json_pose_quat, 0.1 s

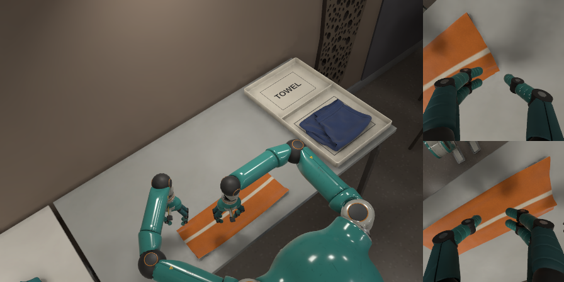R 437 62 912, 8 4 -100, 41 91 7, 42, tips 0 -30 145, 12 29 147, -12 29 147. L 555 235 894, -17 0 -99, 51 85 -9, 37, tips 0 27 145, 12 -26 146, -12 -27 146. Base. Camera -245 495 2367, 55 -32 -77, -57 -82 -7
{"right": {"position": [0.437, 0.062, 0.912], "rotation": [0.033, 0.208, 0.977, 0.028], "gripper": 0.042, "thumb": [0.000, -0.030, 0.145], "index": [0.012, 0.029, 0.147], "middle": [-0.012, 0.029, 0.147]}, "left": {"position": [0.555, 0.235, 0.894], "rotation": [0.080, -0.268, -0.960, 0.023], "gripper": 0.037, "thumb": [0.000, 0.027, 0.145], "index": [0.012, -0.026, 0.146], "middle": [-0.012, -0.027, 0.146]}, "base": [0.000, 0.000, 0.000]}

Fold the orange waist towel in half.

{"right": {"position": [0.429, 0.105, 0.908], "rotation": [0.039, 0.161, 0.986, 0.023], "gripper": 0.037, "thumb": [0.000, -0.028, 0.145], "index": [0.012, 0.028, 0.147], "middle": [-0.012, 0.027, 0.146]}, "left": {"position": [0.552, 0.234, 0.890], "rotation": [0.089, -0.208, -0.974, 0.019], "gripper": 0.035, "thumb": [0.000, 0.026, 0.145], "index": [0.012, -0.025, 0.146], "middle": [-0.012, -0.026, 0.146]}}
